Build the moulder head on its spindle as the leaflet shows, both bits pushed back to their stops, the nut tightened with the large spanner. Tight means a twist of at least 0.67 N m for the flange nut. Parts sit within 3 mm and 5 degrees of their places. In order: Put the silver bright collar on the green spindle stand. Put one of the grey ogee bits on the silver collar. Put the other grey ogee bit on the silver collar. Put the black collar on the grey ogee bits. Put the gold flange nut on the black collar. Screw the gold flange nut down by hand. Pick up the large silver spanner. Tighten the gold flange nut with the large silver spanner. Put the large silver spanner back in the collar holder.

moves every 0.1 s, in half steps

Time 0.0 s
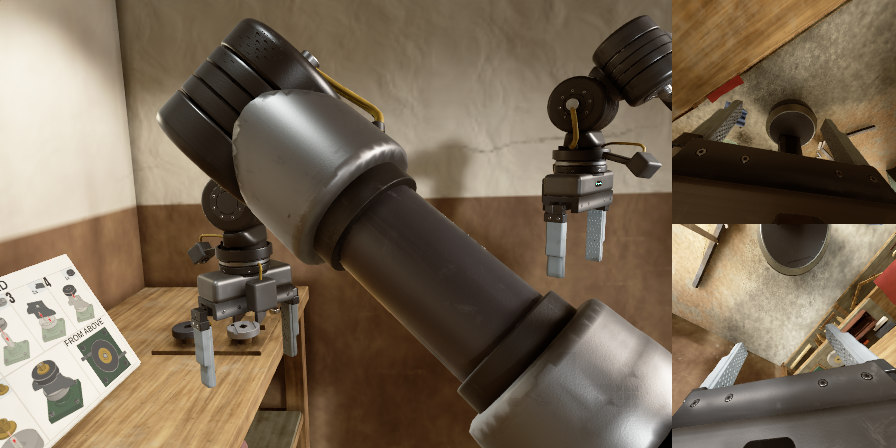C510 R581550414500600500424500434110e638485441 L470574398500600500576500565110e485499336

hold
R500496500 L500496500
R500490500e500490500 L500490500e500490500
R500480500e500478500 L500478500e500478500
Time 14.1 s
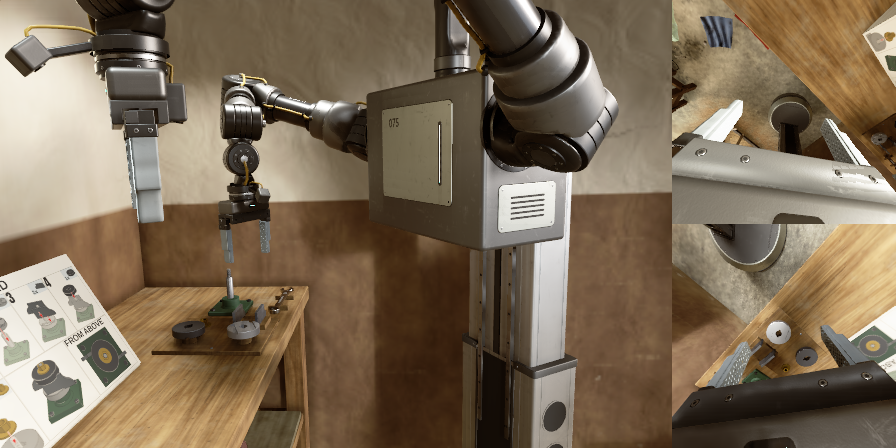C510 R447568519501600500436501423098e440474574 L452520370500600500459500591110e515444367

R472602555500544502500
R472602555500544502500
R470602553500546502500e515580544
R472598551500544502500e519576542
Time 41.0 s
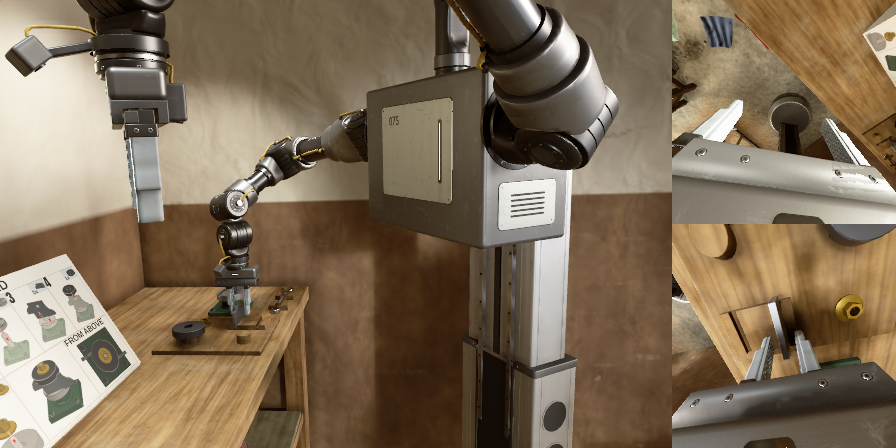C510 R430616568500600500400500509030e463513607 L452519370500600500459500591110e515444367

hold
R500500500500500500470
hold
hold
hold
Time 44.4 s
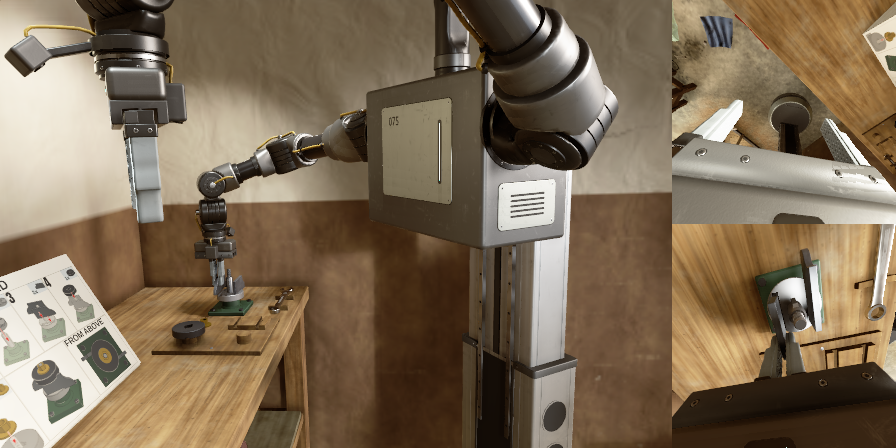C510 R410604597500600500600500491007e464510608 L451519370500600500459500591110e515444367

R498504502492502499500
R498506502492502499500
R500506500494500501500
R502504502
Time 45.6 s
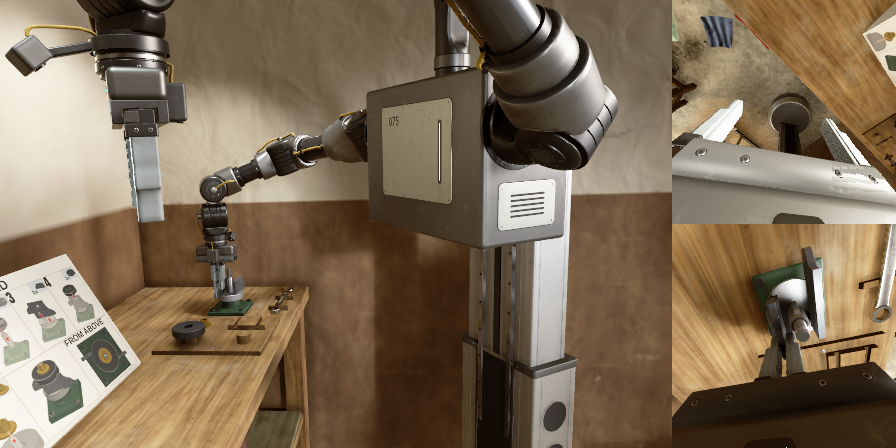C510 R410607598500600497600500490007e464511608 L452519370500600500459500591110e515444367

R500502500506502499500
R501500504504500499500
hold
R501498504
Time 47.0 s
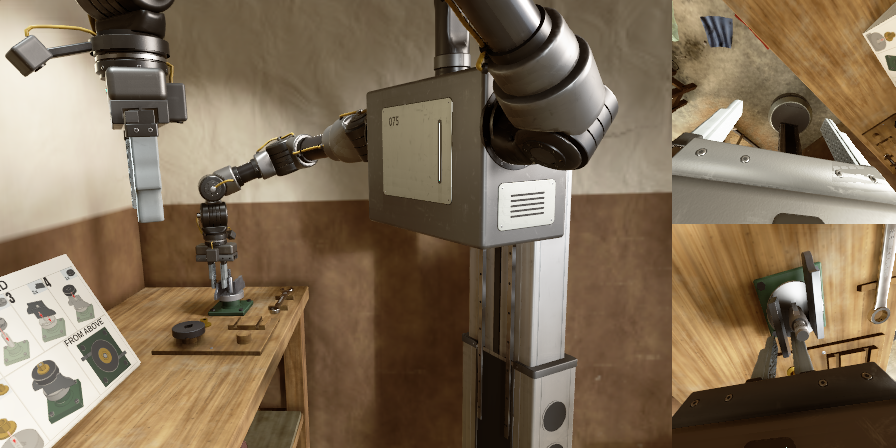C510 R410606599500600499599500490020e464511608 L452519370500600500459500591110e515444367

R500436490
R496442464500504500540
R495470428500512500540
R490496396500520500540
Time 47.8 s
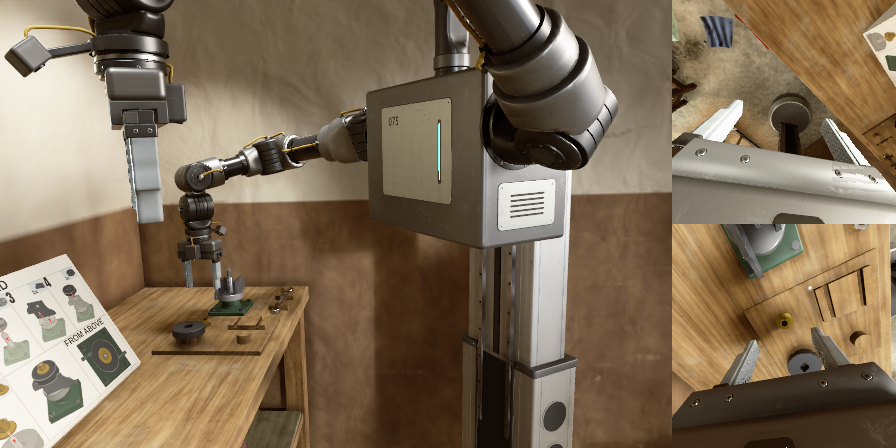C510 R407597569500600500596500472073e453511598 L451520370500600500459500591110e515444367

R490516374500522500500e438498427
R491514390500520500500e444500428
R493512414500516500500e461502443
R493508444500510500500e473502460
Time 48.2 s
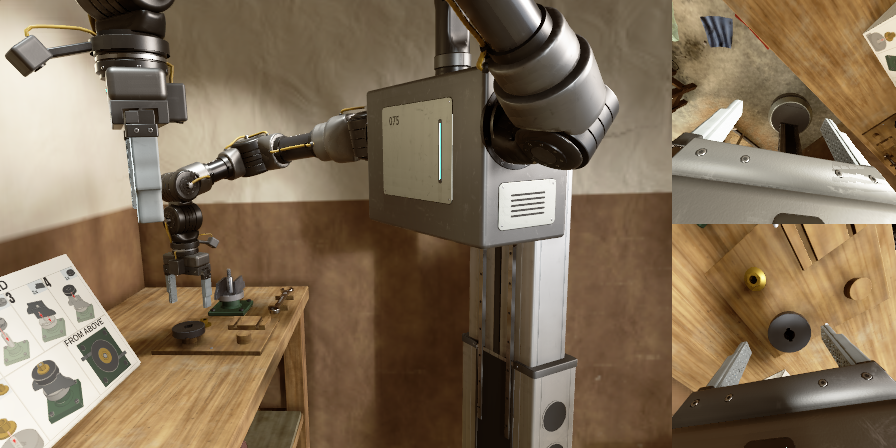C510 R404601543500600500590500457098e442510584 L452520370500600500459500591110e515444367

R498504476
hold
hold
hold
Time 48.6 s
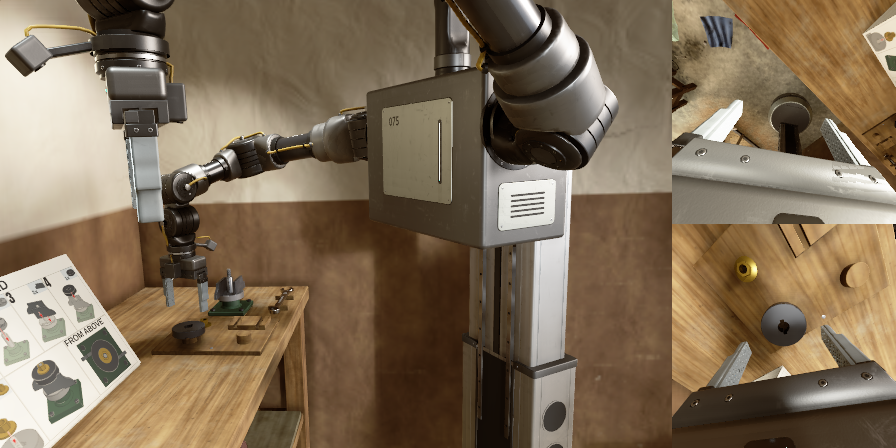C510 R404601539500600500589500455098e440511582 L452519370500600500459500591110e515444367

hold
R500510500
R500524500500498500500
R498540502498494500500
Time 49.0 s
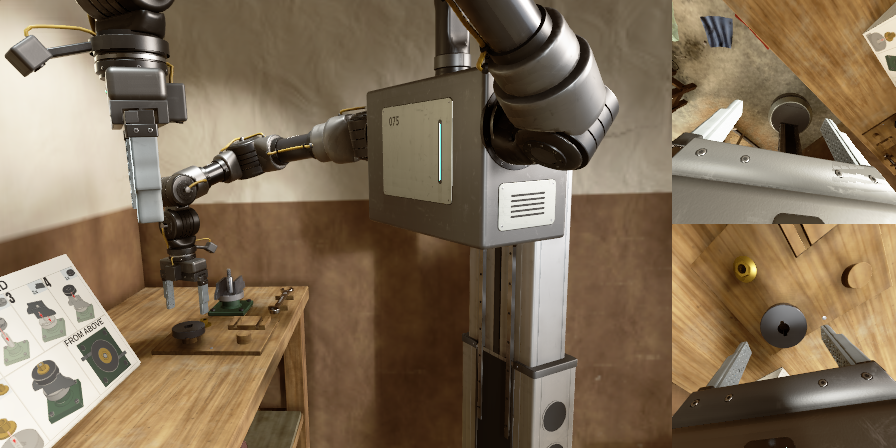C510 R404604540500600500590500456098e440512582 L452519370500600500459500591110e515444367

R498548500498494500500
R500550500
R500544500
R500532500
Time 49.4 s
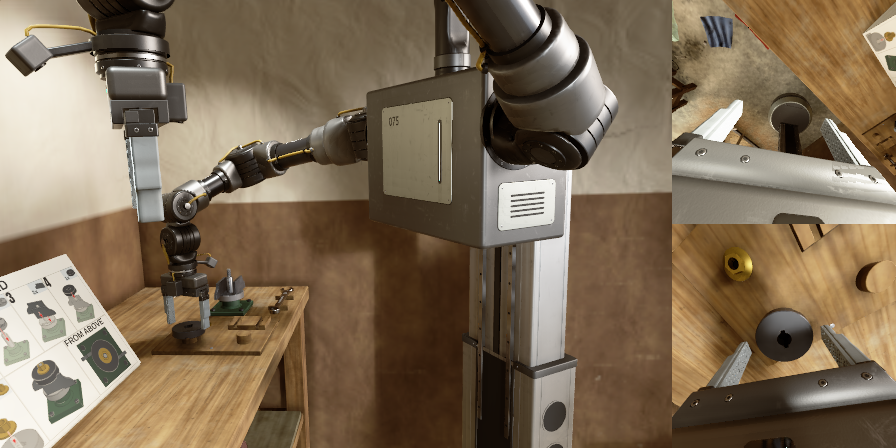C510 R404614540500600499591499458098e440517580 L452519370500600500459500591110e515444367

R502520500
hold
hold
R500500500
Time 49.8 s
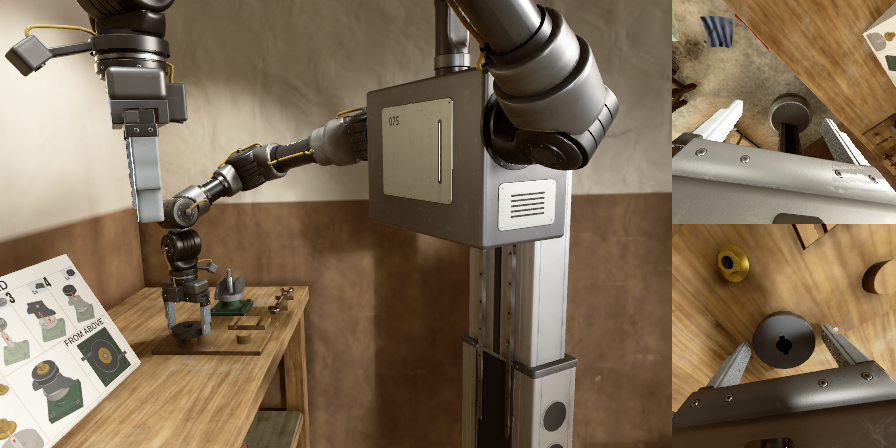C510 R404616540500600499591500458098e440518579 L452519370500600500459500591110e515444367

R500500500500500500477
hold
hold
hold
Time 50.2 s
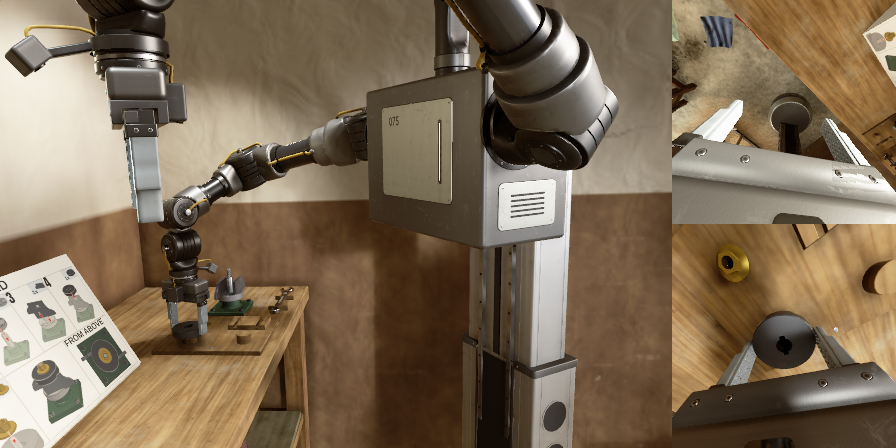C510 R404616540500600499591500458080e440518579 L452519370500600500459500591110e515444367

hold
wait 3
R500482500
R500462502
R501438508500498502500
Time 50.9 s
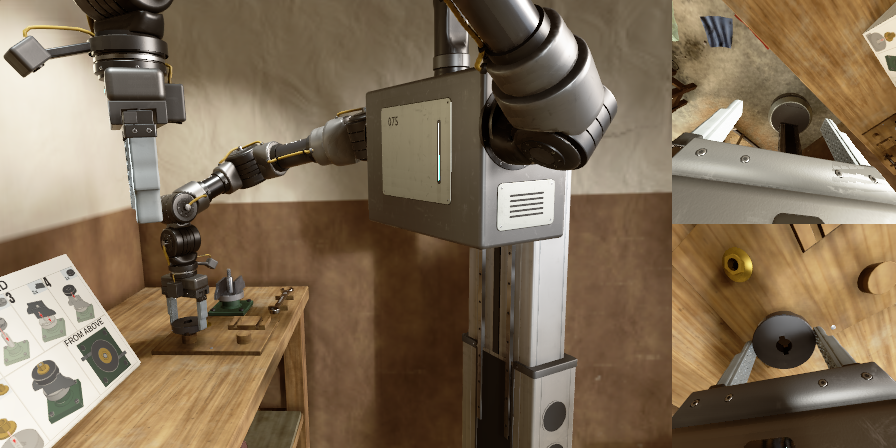C510 R404612540500600500591500458080e441517580 L451520370500600500459500591110e515444367

R505424521
R513430557500492500500
R518446590500486498500
R522458612500484500500
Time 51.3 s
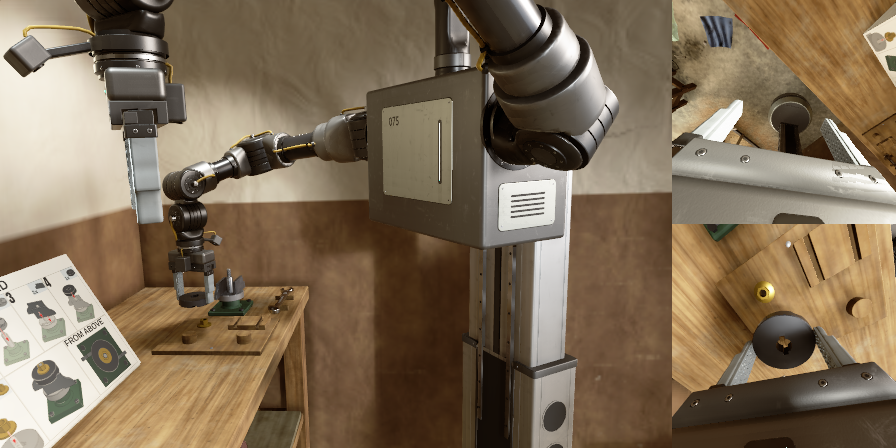C510 R406601551500600500593500464080e446510590 L452520370500600500459500591110e515444367

R522462614500484500500
R522462616500484500500
R524462614500484500500
R524462614502484500500
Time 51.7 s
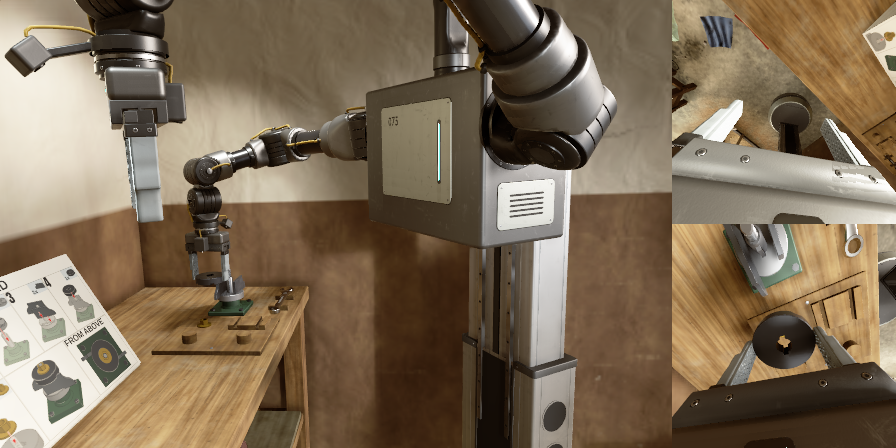C510 R411593578500600499597500476080e459505605 L451519370500600500459500591110e515444367

R524464612502484500500
R521474608500484500500
R520486600500486500500
R516496576500488500500
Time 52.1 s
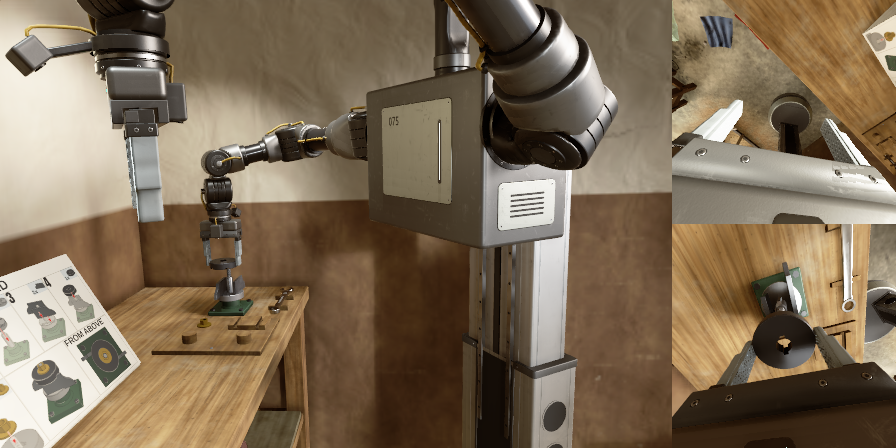C510 R414589598500600499599500486080e470502613 L452519370500600500459500591110e515444367

R512498553502492502500
R506496525
hold
R502494498500500500500
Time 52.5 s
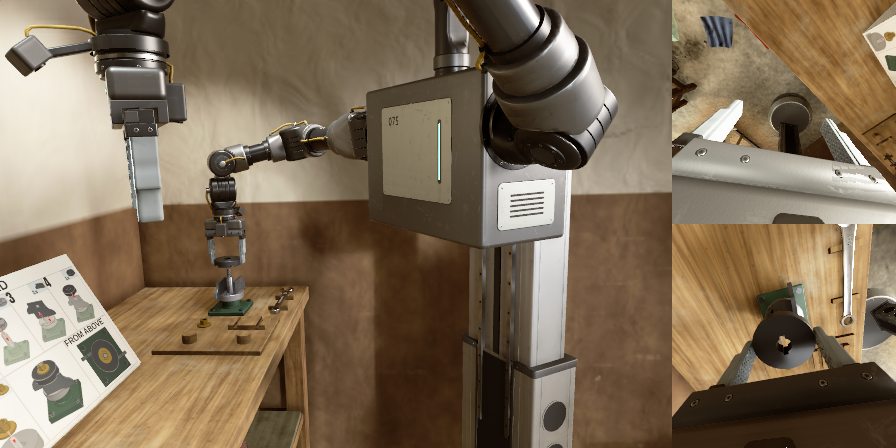C510 R416589605500600500599500490080e473502615 L451519370500600500459500591110e515444367

R502496498
hold
R502504498
R503514495500498500500
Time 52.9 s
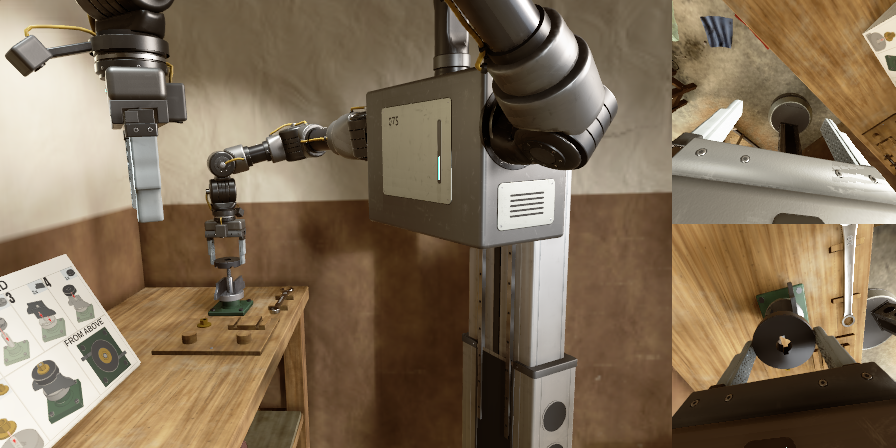C510 R416591605500600500600500490080e473502615 L451519370500600500459500591110e515444367

R503528495
R501538496500498500500
R502534500
R500524500
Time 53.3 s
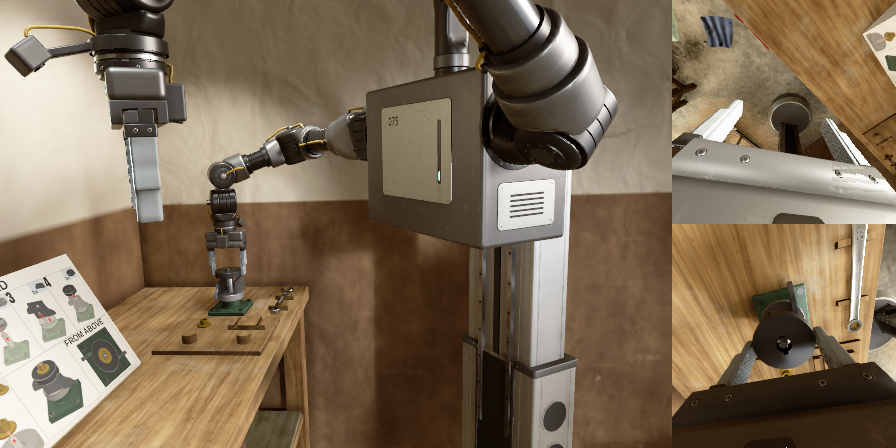C510 R416598605500600500600500491080e471504614 L451519370500600500459500591110e515444367

R502516500
R502514498
R502510498
R501508496
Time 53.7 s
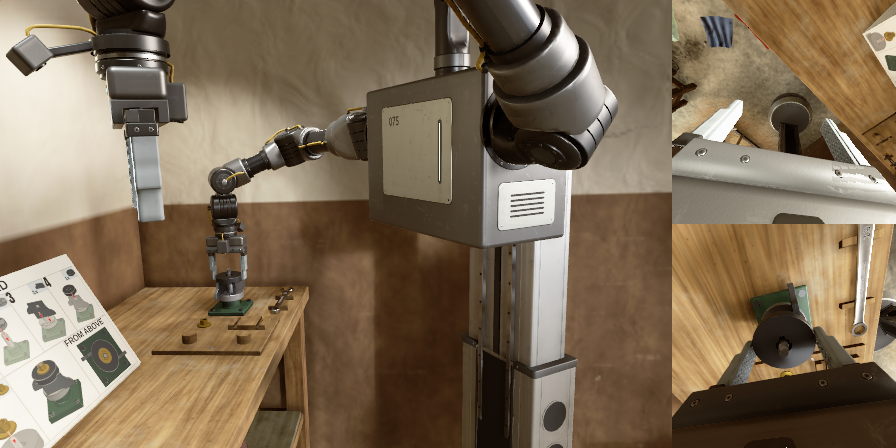C510 R416602605500600500600500491080e470505613 L451519370500600500459500591110e515444367

hold
hold
R500496498
hold
hold
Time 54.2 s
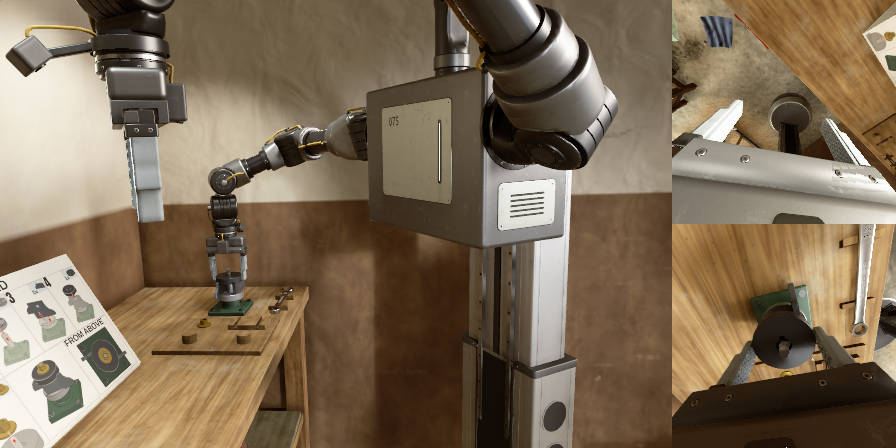C510 R416602605500600500600500491080e470505613 L451519370500600500459500591110e515444367

R502496498
hold
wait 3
R500494498500500500514
R500498498
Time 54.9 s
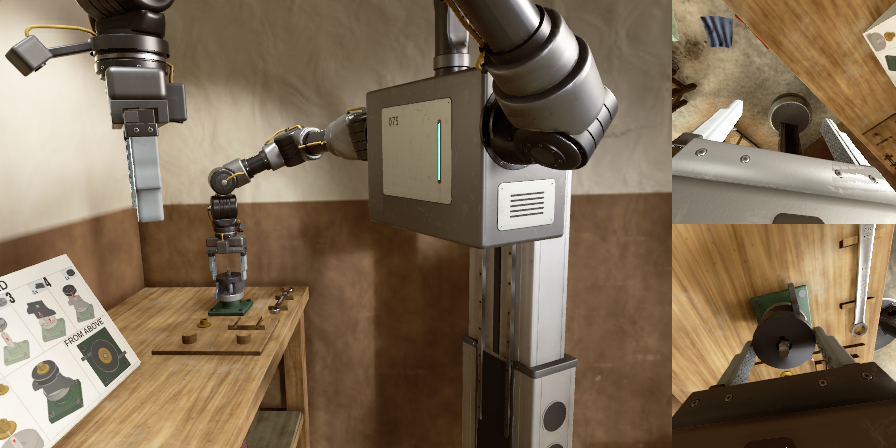C510 R416602605500600500600500491080e470505613 L451519370500600500459500591110e515444367

hold
hold
hold
R502492502
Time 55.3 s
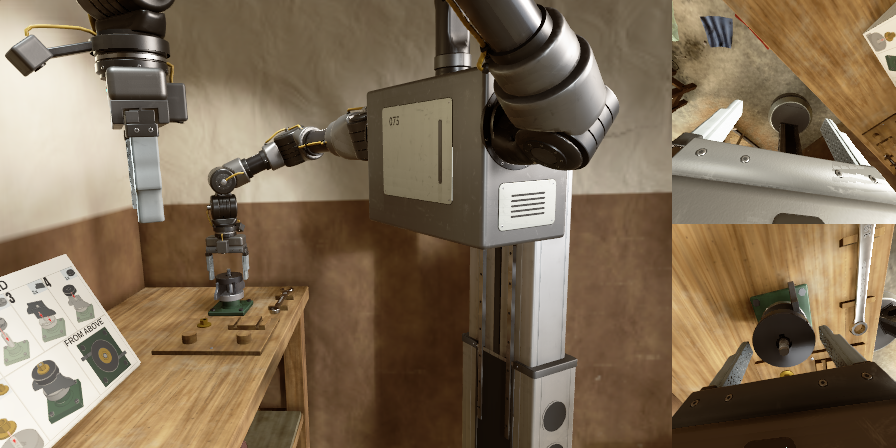C510 R416602605500600500600500491094e470505613 L452519370500600500459500591110e515444367

R502476500500500500460
R500458490500492500460
R497444478500478500460
R489452455500452500460
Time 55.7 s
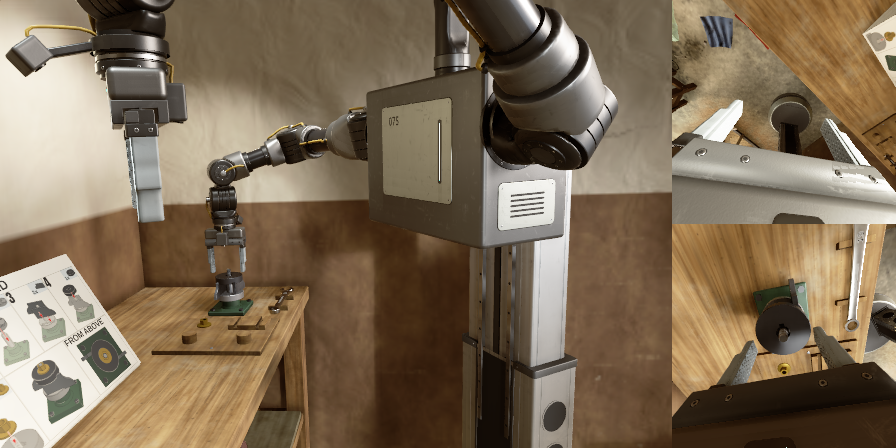C510 R416594603500600500600500498072e471503614 L452519370500600500459500591110e515444367

R481470430500420500462
R474488415500398498500
R474498411500392498500
R474510413500402500500
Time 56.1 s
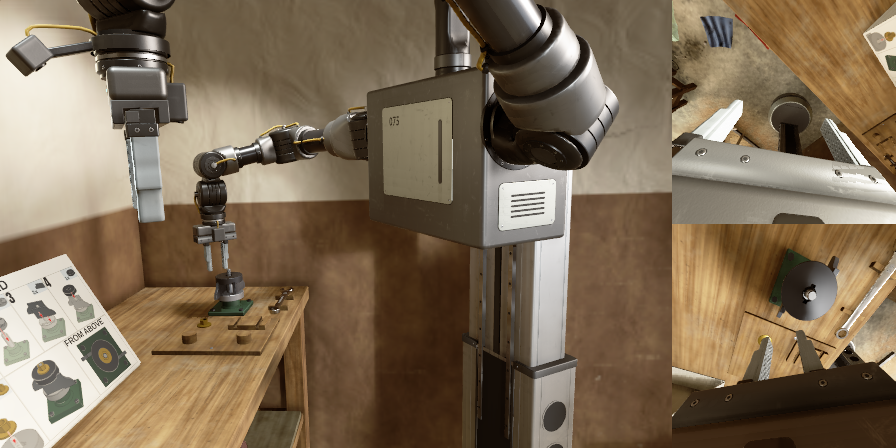C510 R411590587500600500580500560034e464504609 L452519370500600500459500591110e515444367

R478524423500418502500
R483544432500436500500e458514462
R486564439500452500500
R486564452500468500500
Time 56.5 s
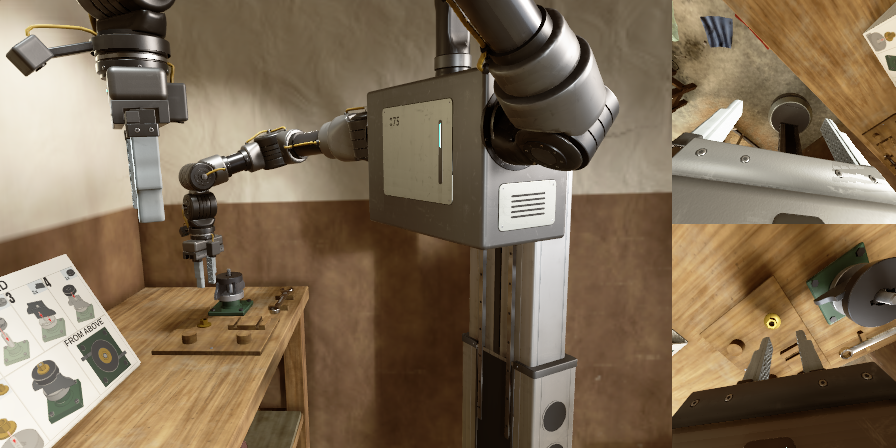C510 R407599572500600500541500591034e455507601 L452519370500600500459500591110e515444367

R488552465500478500500
R493532479498486500500
hold
R502500500500500502500
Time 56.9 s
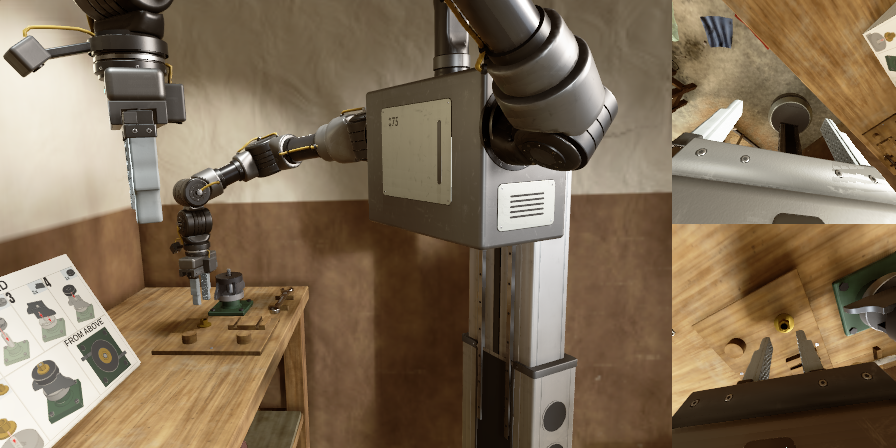C510 R405607567501600500531500595034e451511596 L451520370500600500459500591110e515444367

hold
hold
R500502500
R500512500500502500500
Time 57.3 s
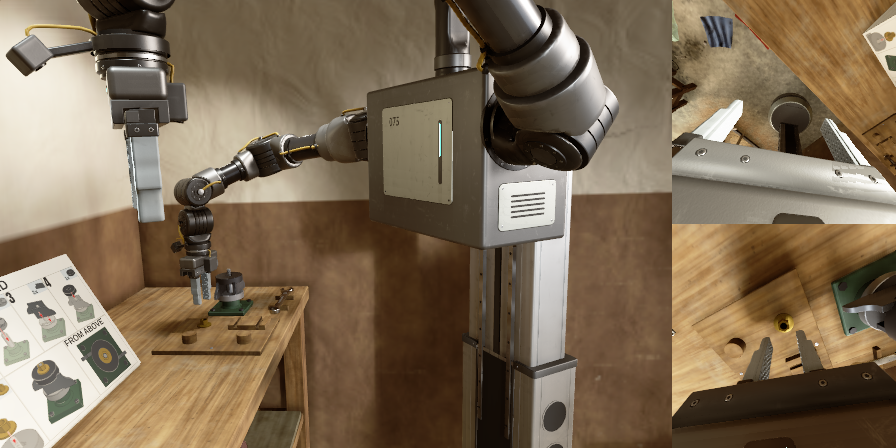C510 R406606567500600500531500595034e452511597 L452519370500600500459500591110e515444367

R500522500500504500500
R502538500500506500500
R500548498500506500500
R500550498500504500500
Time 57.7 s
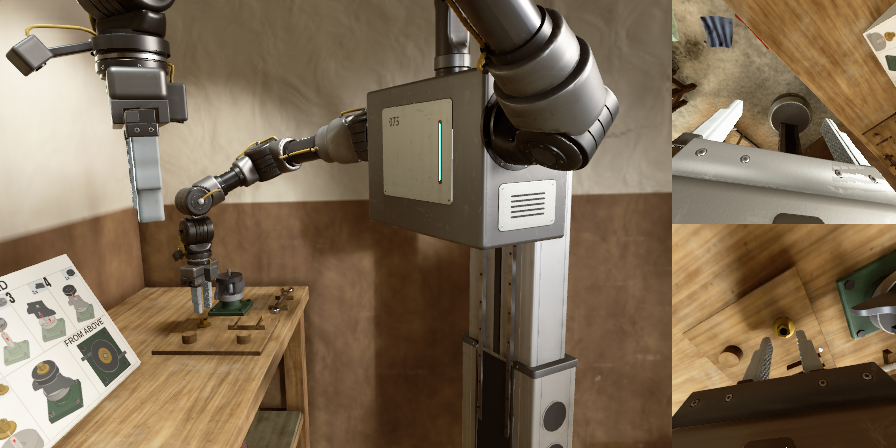C510 R406614567500600500534500594034e450514595 L452519370500600500459500591110e515444367

R500544500
R500532500
R500520500
R500508500
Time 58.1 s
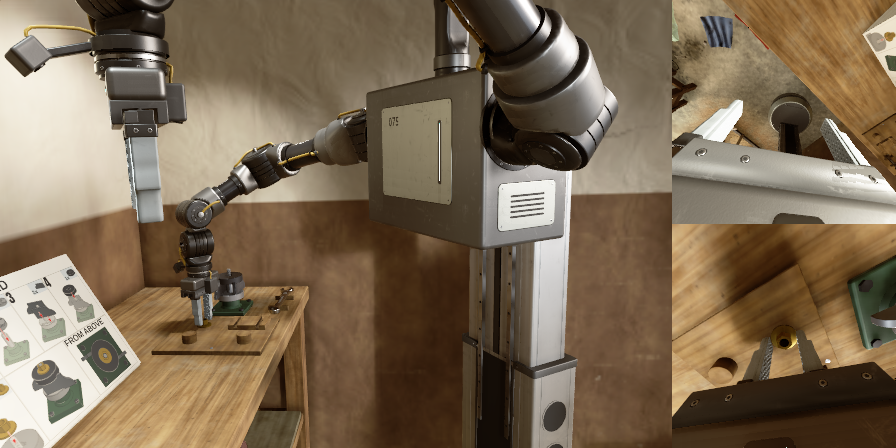C510 R406621567500600500535500594034e449518593 L451519370500600500459500591110e515444367

hold
hold
R502500500500500500482
hold
hold
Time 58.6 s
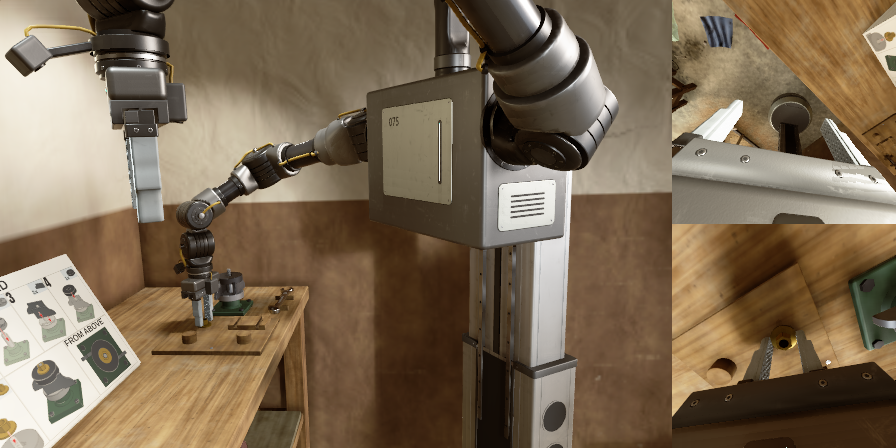C510 R406621567500600500535500594027e450518593 L452519370500600500459500591110e515444367

hold
hold
hold
R500480500
R500460502500498500500
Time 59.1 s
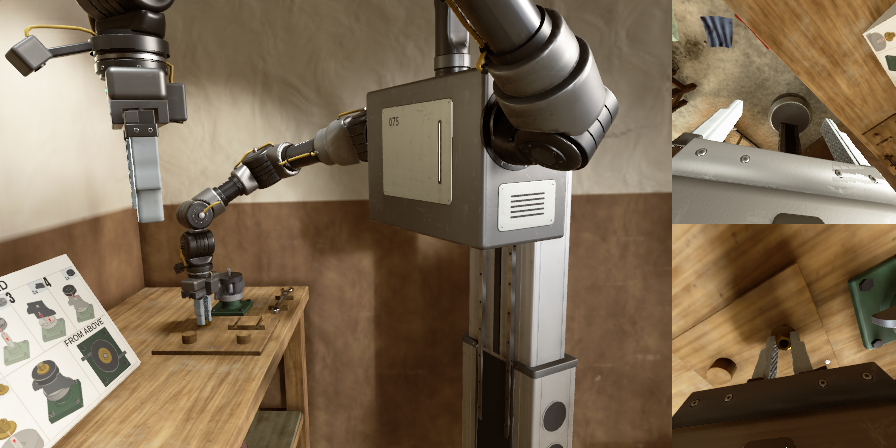C510 R406620567500600500535500594018e450518593 L451519370500600500459500591110e515444367

R502438512500480500500
R508426527500458500500
R513424545500428500500
R518426560500404500500
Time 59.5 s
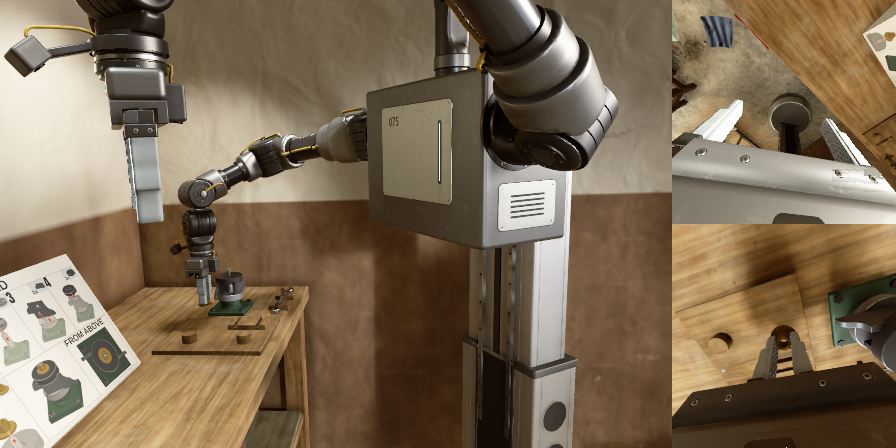C510 R407606572500600500506500600018e454510600 L452520370500600500459500591110e515444367

R519430568500394498500
R519432570500390498500
R519434568500390498500
R521440568500390500500
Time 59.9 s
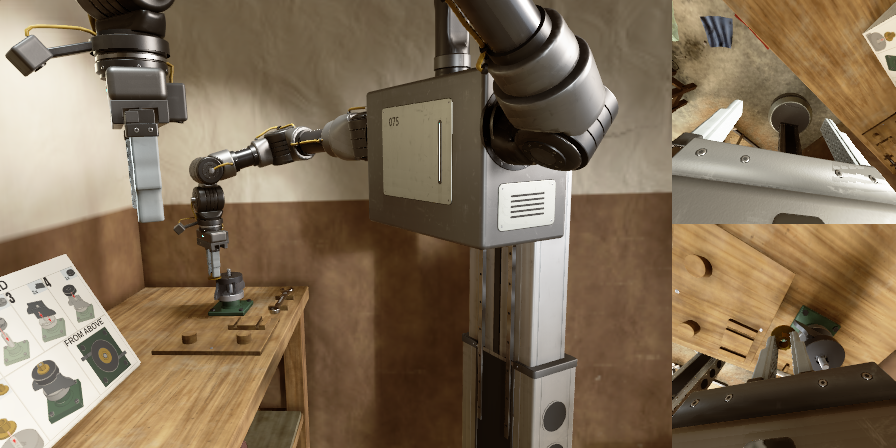C510 R411592586500600500434500575018e464504609 L452519370500600500459500591110e515444367

R522464574500398500500
R522490577500408500500
R518510566500430500500
R514516550500450500500
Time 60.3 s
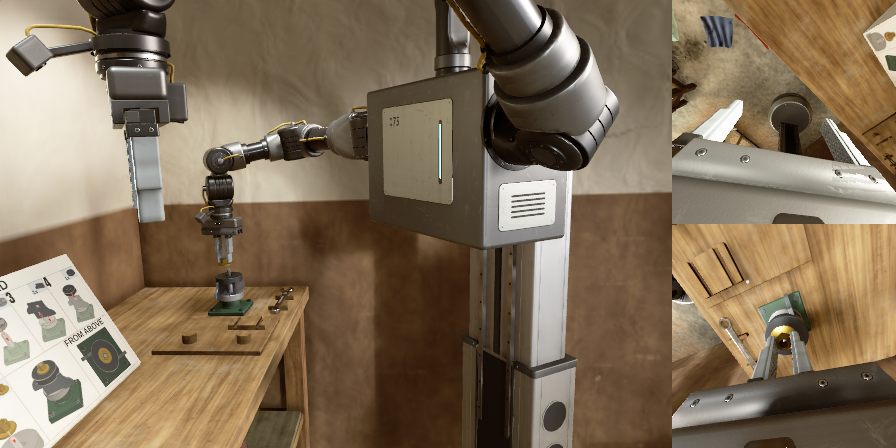C510 R415587600500600499403500525018e472502614 L452519370500600500459500591110e515444367

R506512527502474500500
hold
R500498498500498500500
hold
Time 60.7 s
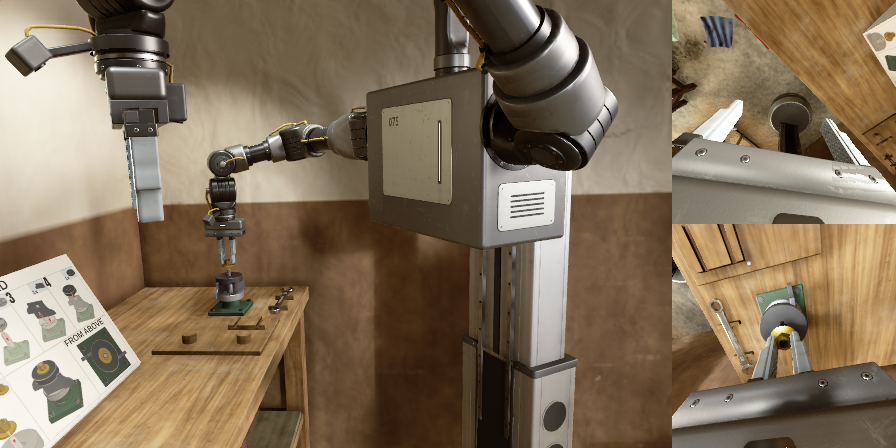C510 R416589605500600500400500508018e473502615 L451519370500600500459500591110e515444367

hold
R502504500
R502510500
R502516498502502500500
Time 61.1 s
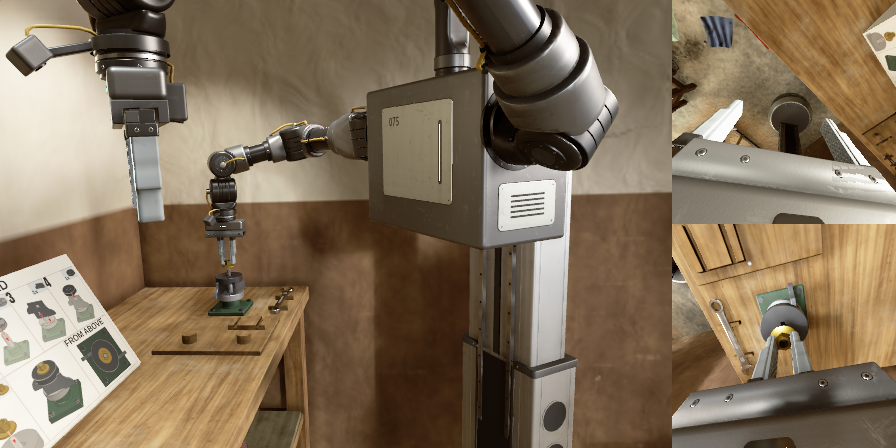C510 R416590605500600500400500508018e473502615 L452519370500600500459500591110e515444367

R500518498
R500518498500500500500
R502516500
R502514498
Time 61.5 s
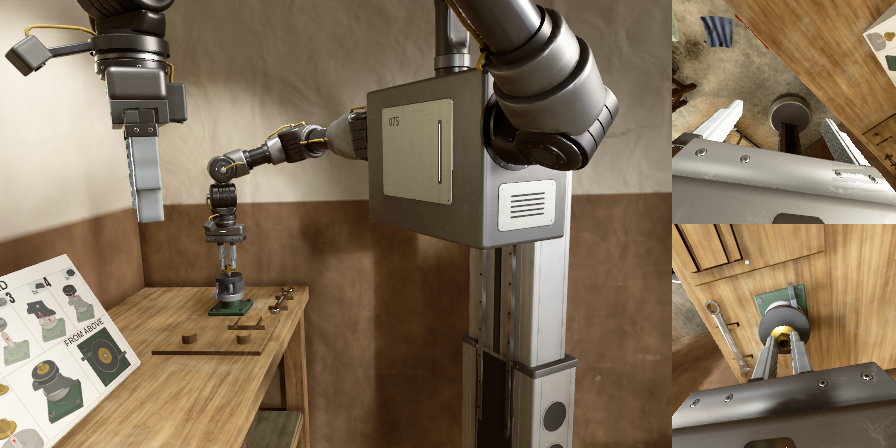C510 R416594605500600500400500509018e472503614 L452519370500600500459500591110e515444367

R502510498
hold
hold
hold
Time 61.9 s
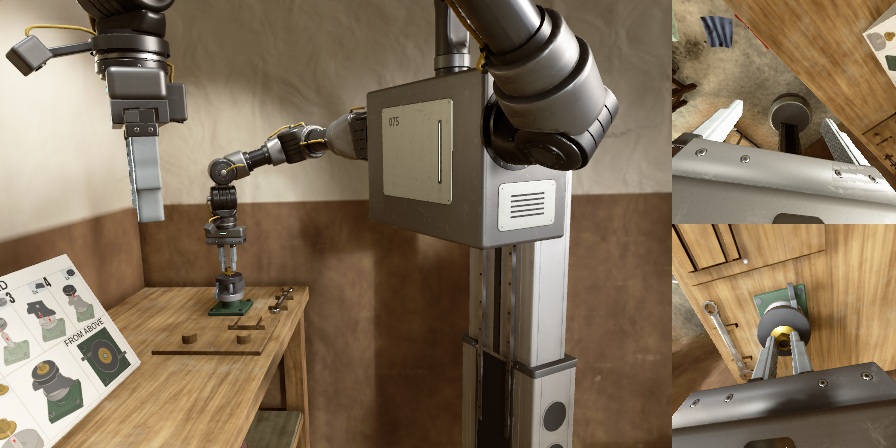C510 R416595605500600500400500509018e472503614 L452519370500600500459500591110e515444367

hold
R502502498500548500500
R502502498500594500500
R502502498500618500500
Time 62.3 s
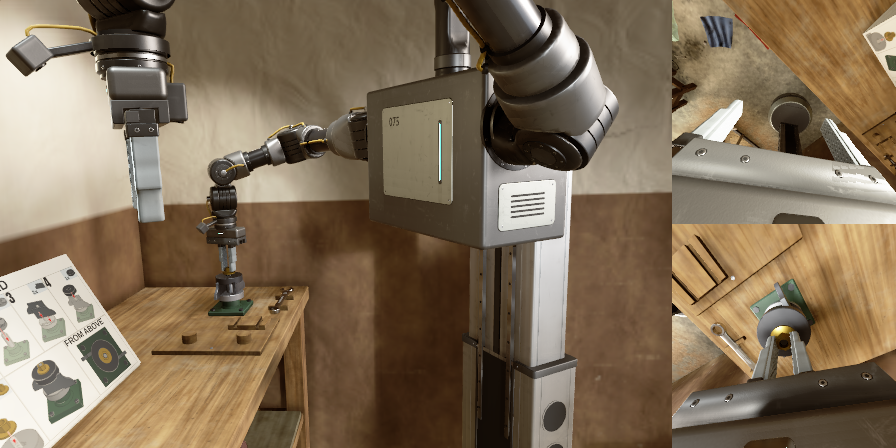C510 R416595605500600500413500549018e471503614 L452519370500600500459500591110e515444367

R500502498500620500500
R500502498500618500500
R500502498500618500500
R500502498500618500500
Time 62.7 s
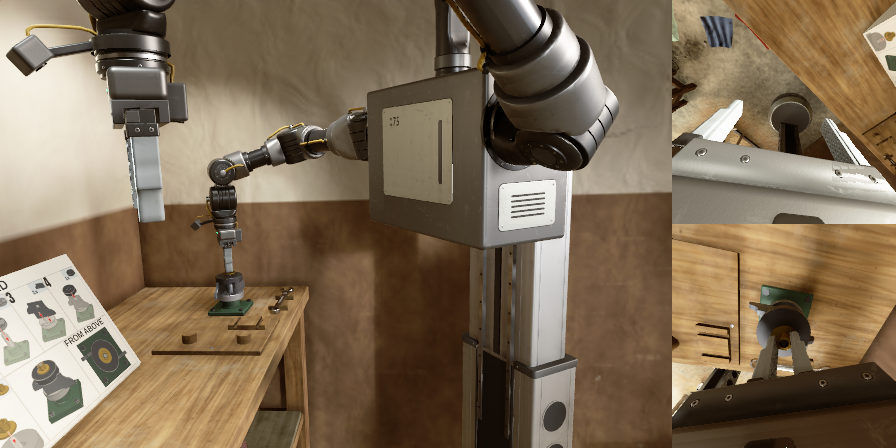C510 R416595605500600500480500598018e471504614 L452519370500600500459500591110e515444367

R500502498500620500500
R500502498500620502500
R500502498500620502500
R500500498500618500500
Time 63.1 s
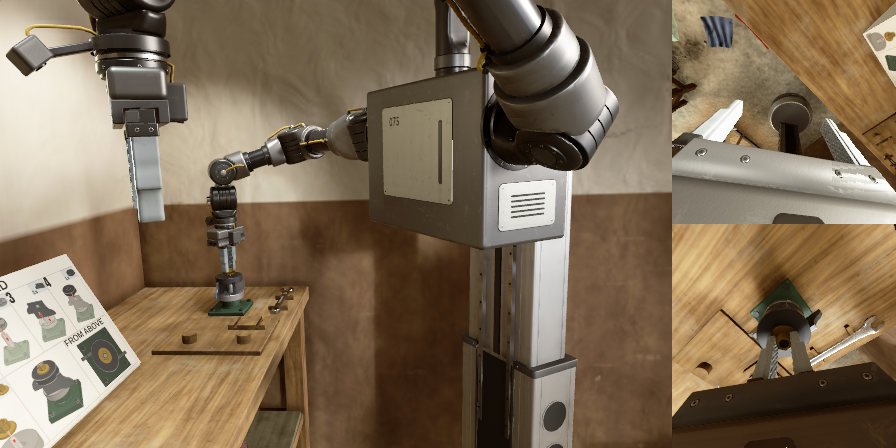C510 R416595605500600500561500579018e472504614 L452519370500600500459500591110e515444367

R500500498500620500500e498496498
R500500498500620500500
R500500498500620500500
R500500498500618500500
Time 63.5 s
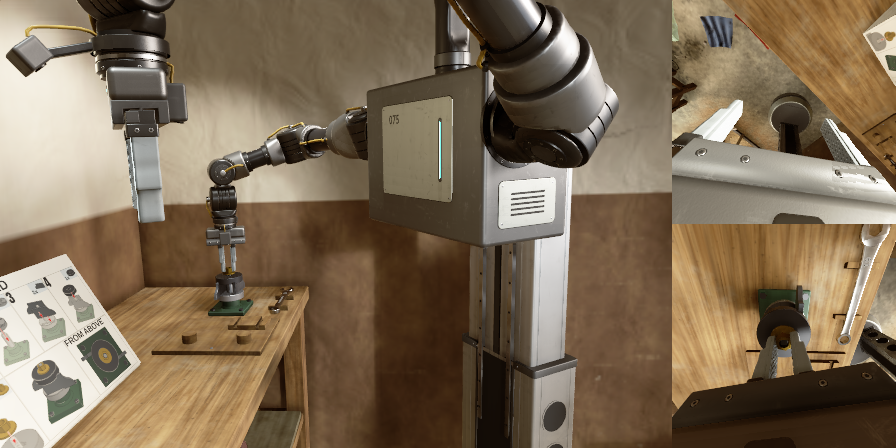C510 R416595605500600500600500505018e471503614 L452519370500600500459500591110e515444367

R500500498500618500500
R500500498500618500500
R500500500500618500500
R500500500500618500500
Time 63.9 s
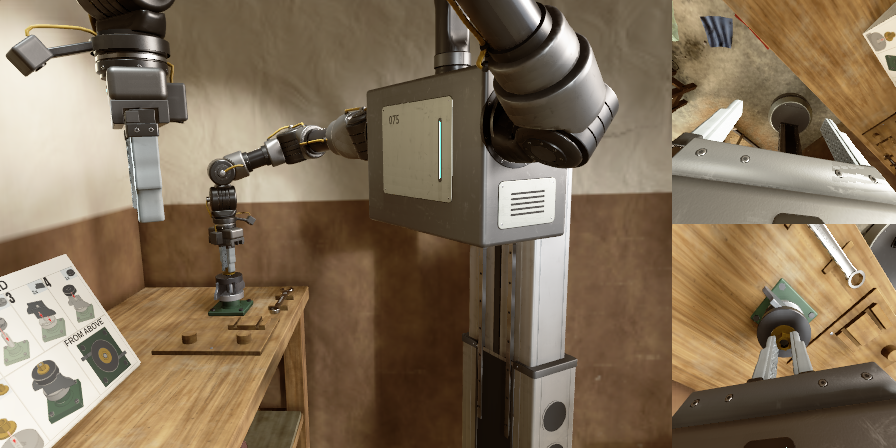C510 R416596605500600500569500428018e471504614 L452519370500600500459500591110e515444367

R500500498502618500500
R500500498502618500500
R500500498500618502500
R500500498500618502500
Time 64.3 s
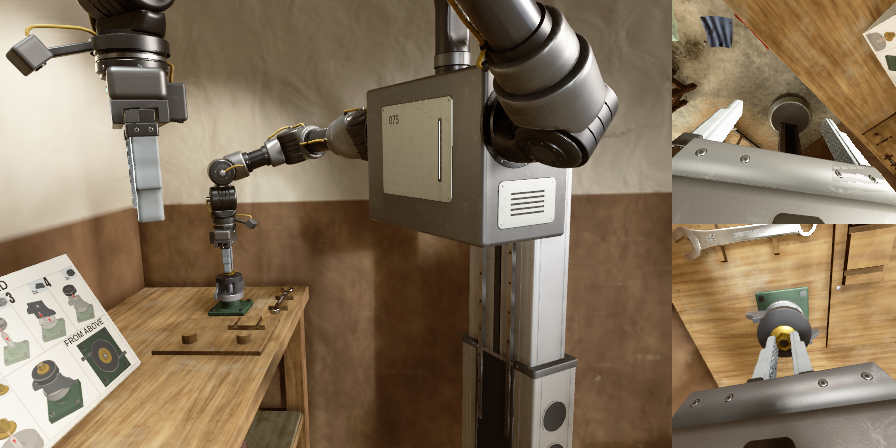C510 R416596605500600500492500400018e471504614 L452519370500600500459500591110e515444367

R500500498500618500500
R500500498500620500500
R500500498500610500500
R500500498500570500500
